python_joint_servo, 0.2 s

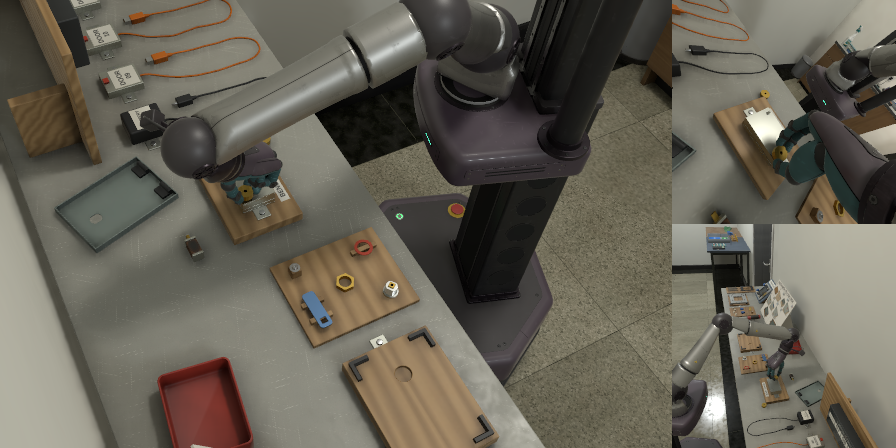R joints -50 51 -36 63 11 107 152, 491 217 62, 1 0 -100, -71 -71 0, 17, tips 14 30 124, 23 63 125, 5 61 125, -10 43 55, -22 42 50. Torso joints 591. Base. Camera 527 983 1013, -14 -58 -80, -99 16 6
arm.servo_j([-0.867, 0.888, -0.622, 1.097, 0.188, 1.861, 2.652])
arm.gripper.move(0.017)
arm.move_thumb(0.014, 0.030, 0.124)
arm.move_index(0.023, 0.063, 0.125)
arm.move_middle(0.005, 0.061, 0.125)
arm.move_ring(-0.010, 0.043, 0.055)
arm.move_little(-0.022, 0.042, 0.050)
torso.move(0.591)
base.move(0.000, 0.000, 0.000)

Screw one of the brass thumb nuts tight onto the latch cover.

arm.servo_j([-0.890, 0.874, -0.615, 1.121, 0.127, 1.825, 2.564])
arm.gripper.move(0.021)
arm.move_thumb(0.015, 0.027, 0.124)
arm.move_index(0.023, 0.066, 0.125)
arm.move_middle(0.005, 0.064, 0.125)
arm.move_ring(-0.011, 0.044, 0.055)
arm.move_little(-0.021, 0.041, 0.051)
